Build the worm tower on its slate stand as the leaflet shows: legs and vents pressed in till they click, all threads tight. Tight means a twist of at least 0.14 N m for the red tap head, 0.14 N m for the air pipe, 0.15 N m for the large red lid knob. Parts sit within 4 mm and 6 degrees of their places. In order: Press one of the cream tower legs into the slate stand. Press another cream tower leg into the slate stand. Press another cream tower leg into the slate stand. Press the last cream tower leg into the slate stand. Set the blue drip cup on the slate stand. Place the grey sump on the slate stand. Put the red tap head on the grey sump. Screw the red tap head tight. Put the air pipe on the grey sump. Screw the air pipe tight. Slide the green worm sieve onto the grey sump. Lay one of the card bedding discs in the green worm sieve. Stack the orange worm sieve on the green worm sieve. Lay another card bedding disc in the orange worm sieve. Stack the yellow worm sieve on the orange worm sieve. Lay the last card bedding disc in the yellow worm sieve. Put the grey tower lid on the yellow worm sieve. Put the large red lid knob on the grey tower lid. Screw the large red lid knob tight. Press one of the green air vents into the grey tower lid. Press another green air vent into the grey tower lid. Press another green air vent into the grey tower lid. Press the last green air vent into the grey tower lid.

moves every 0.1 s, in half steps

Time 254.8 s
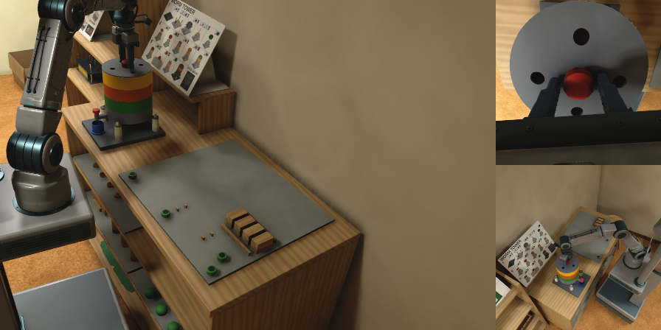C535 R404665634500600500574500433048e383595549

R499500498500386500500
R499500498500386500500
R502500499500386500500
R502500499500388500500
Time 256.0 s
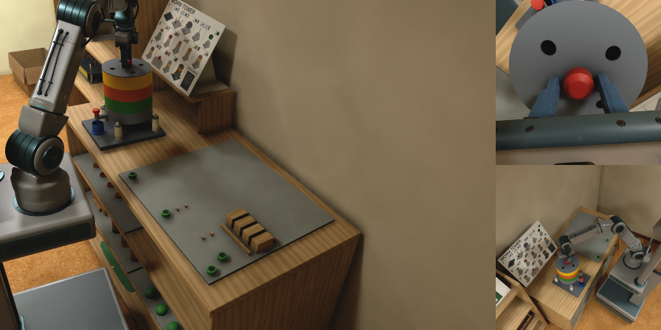C535 R404665634500600500492500600048e395595547

R500500500500386500500
R500500500500386500500
R500500500500386500500
R500500500500386500500e516504497
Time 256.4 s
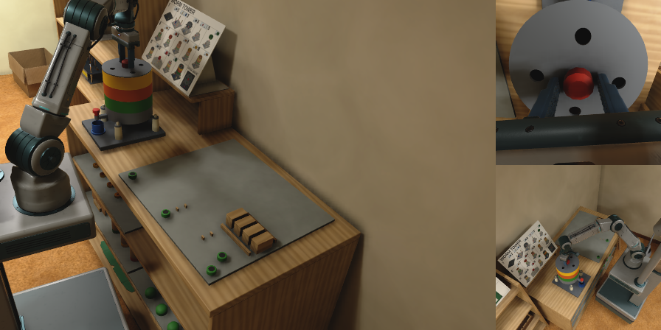C535 R404665634500600499430501571048e399597547

R500500500500390500500
R500498500500414500500
R502500499500442500500
R499500498501470502500
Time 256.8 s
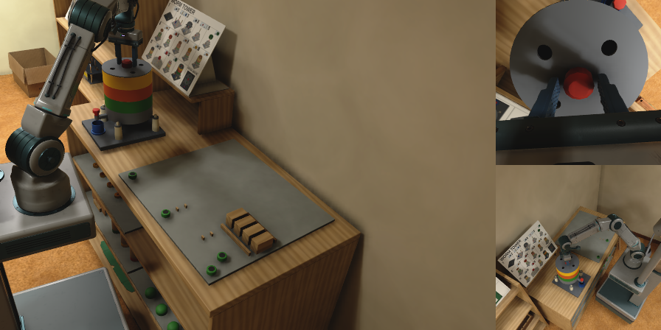C535 R404665634500600500401500514048e402597547

R499500498
R500498500500498500500
R500500500
hold
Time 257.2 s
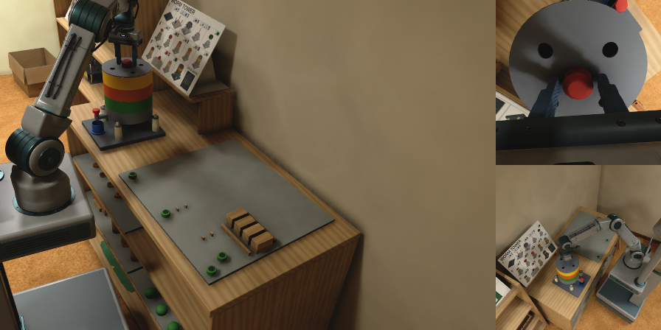C535 R404665634500600500401500512048e402598546

R502500499500500500476
hold
hold
hold
R500500500500520500500
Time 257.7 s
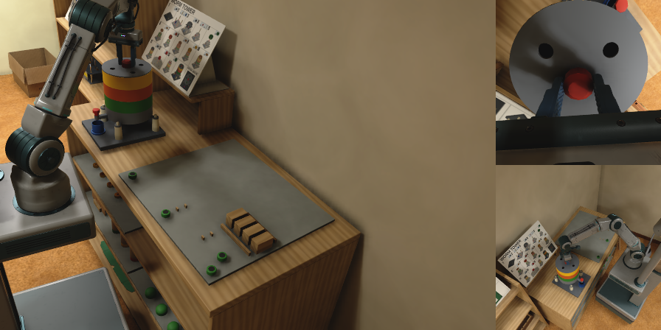C535 R404665634500600500401500511037e403598546

R500500500500554500500
R500500500500586500500
R500500500500604500500
R500500500500614500500
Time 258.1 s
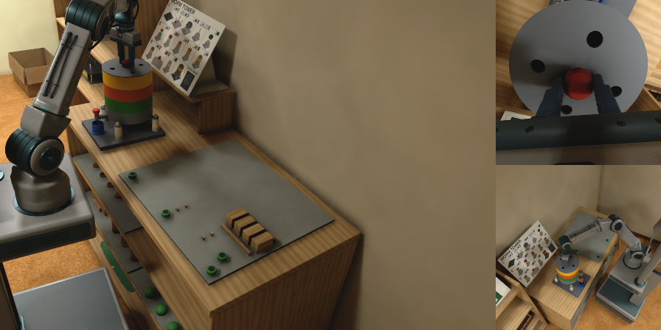C535 R404665634500600500419500559037e400597547

R500500500500618500500
R500500500500618500500
R500500500500616500500
R500500500500616500500
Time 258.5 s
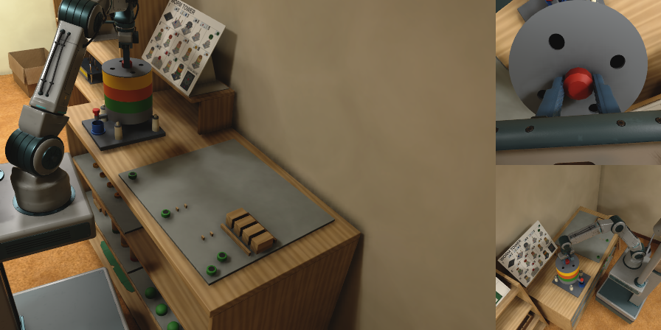C535 R404665634500600500489500599037e395596547

R500500500500618500500
R500500500500618500500
R500500500500618500500
R500500500500616500500
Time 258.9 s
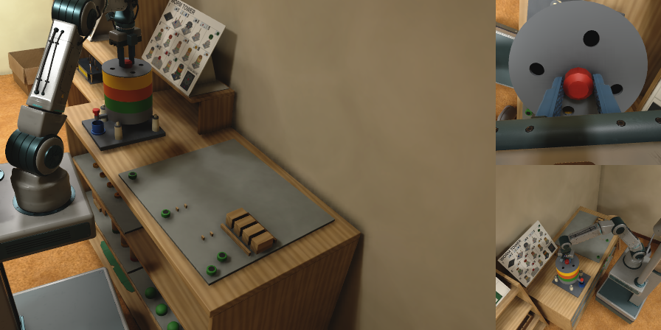C535 R404665634500600500565500576037e391595548

R500500500500616500500e472498501
R500500500500618500500
R499500498500618500500
R500500500500616500500
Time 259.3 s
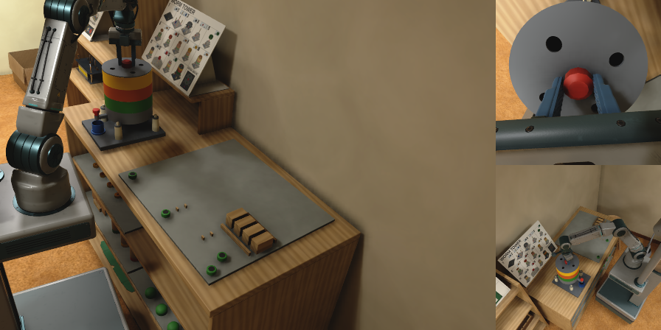C535 R404665634500600500600500504037e386595548

R500500500500616500500
R500500500500618500500
R499500498500618500500
R499500498500618500500
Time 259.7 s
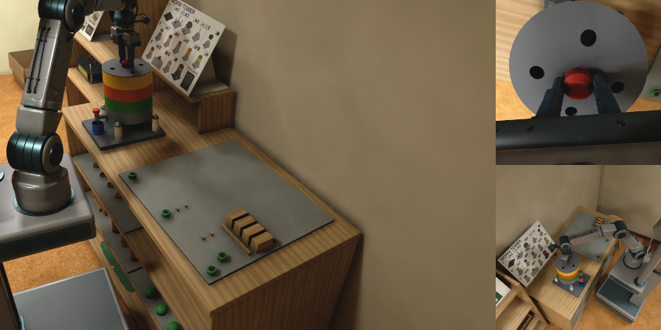C535 R404665634500600500578500437037e382595549

R500500500500616500500
R500500500500616500500
R500500500500618500500
R499500498500618500500
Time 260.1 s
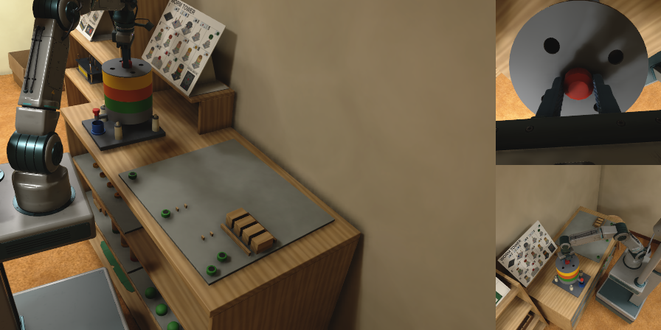C535 R404665634500600500497500400037e379595550

R499500498500618500500e472504506
R500500500500616500500
R500502500500616500500
R500502500500604500500
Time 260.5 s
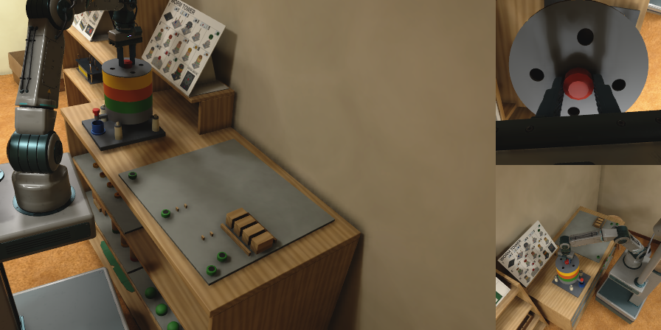C535 R404665634500600500432500427037e374596552

R500500500500582500500
R500500500500566500500
R500500500500558500500
R500500500500556500500
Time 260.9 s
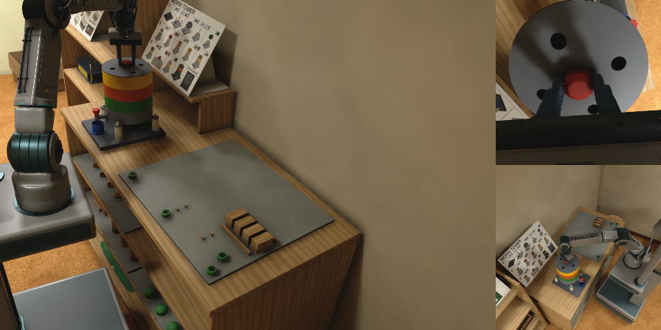C535 R404665634500600500402500480037e371597553

R500500500500556500500
R500500500500558500500
R500502500500558500500
R500500500500546500500
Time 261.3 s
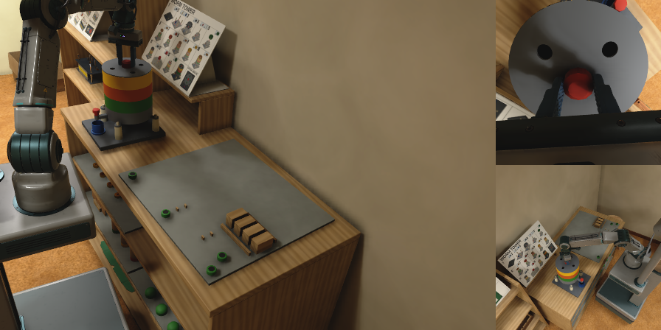C535 R404665634500600500402500519037e369598553

hold
hold
R500500500500502500500
hold
hold
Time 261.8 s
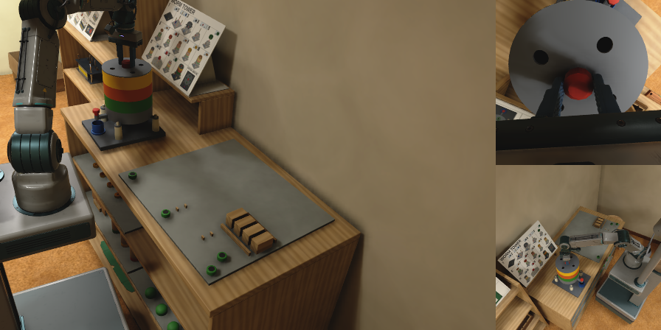C535 R404665634500600500404500529037e368598554

R500500500500500500511
hold
hold
hold
R502500499500496500500
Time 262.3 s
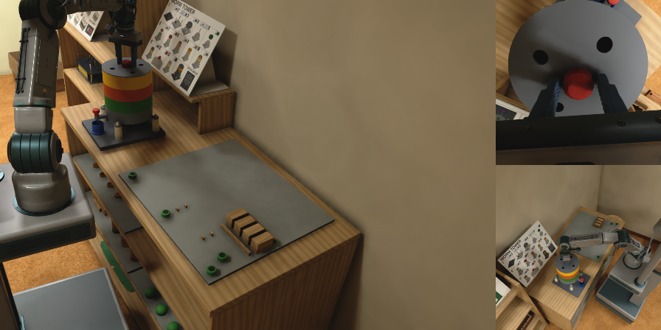C535 R404665634500600500404500529048e368598554

R502500499500466500500
R500500500500432500500
R499500498500408500500
R500500500500400500500
